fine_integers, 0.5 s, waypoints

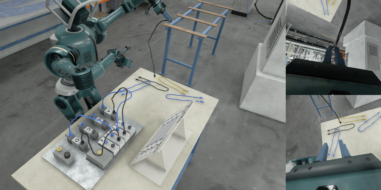R 363 30 280, 23 69 -69, 95 -31 0, 36. L 553 302 505, 75 -4 -66, 5 100 0, 11. Base. Camera 688 -1072 1038, -15 74 -66, 97 25 6
36331,3041,28029,-20470,-14785,-8837,3565,55259,30238,50477,580,22970,-236,1137,0,0,0

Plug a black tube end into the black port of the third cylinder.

39401,-3095,20768,-22270,-14324,-8119,3565,58424,11865,48824,655,22920,-317,12,-8,5,0
